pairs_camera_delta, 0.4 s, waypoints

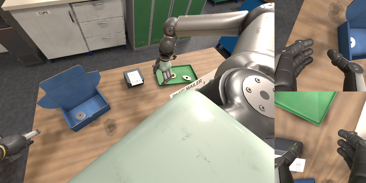R 147 -96 766, 0 56 83, 63 65 -44, 77, tips 0 -48 145, 23 46 147, 0 47 146, -23 47 147. L -486 205 553, -11 0 99, 84 -54 10, 31, tips 0 25 145, 23 -23 147, 0 -24 147, -23 -24 146. Base. Head -39 57. Camera 721, 0 -54 -84

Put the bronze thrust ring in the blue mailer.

R: position x=+113 y=-63 z=+74 rotation rx=+0.5 ry=+0.1 rz=-0.1 grip=+1 thumb thumb_x=+0 thumb_y=+0 thumb_z=+0 index index_x=+0 index_y=+0 index_z=+0 middle middle_x=+0 middle_y=+0 middle_z=+0 ring ring_x=+0 ring_y=+0 ring_z=+0 | L: position x=+0 y=+0 z=+0 grip=-1 thumb thumb_x=+0 thumb_y=+0 thumb_z=-1 index index_x=+0 index_y=+0 index_z=+0 middle middle_x=+0 middle_y=+0 middle_z=+0 ring ring_x=+0 ring_y=-1 ring_z=+0 | base forward=+0 left=+0 turn_left=+0.0 | head pan=+0.2 tilt=+0.0
